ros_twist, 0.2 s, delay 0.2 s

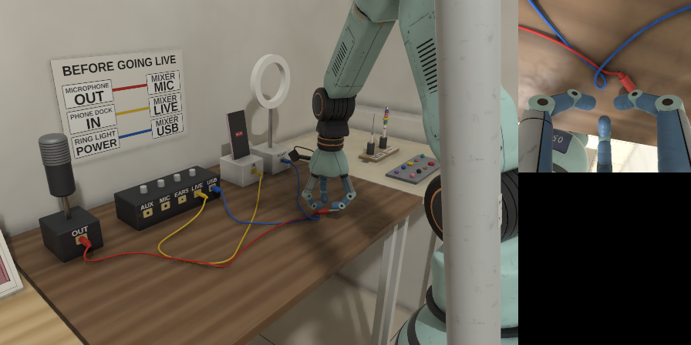R 320 -142 42, 0 1 -100, -28 -96 -1, 26, tips 0 -21 132, 18 11 133, -18 10 133. Base. Camera -166 620 493, 63 -68 -38, -73 -68 0

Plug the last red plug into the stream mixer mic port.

twist: {linear: {x: -0.004, y: -0.004, z: -0.001}, angular: {x: 0.02, y: 0.01, z: -0.02}}
gripper: {position: 0.026}
thumb: {thumb_x: 0.000, thumb_y: 0.000, thumb_z: 0.000}
index: {index_x: 0.000, index_y: 0.000, index_z: 0.000}
middle: {middle_x: 0.000, middle_y: 0.000, middle_z: 0.000}
cmd_vel: {linear: {x: 0.000, y: 0.000}, angular: {z: 0.00}}
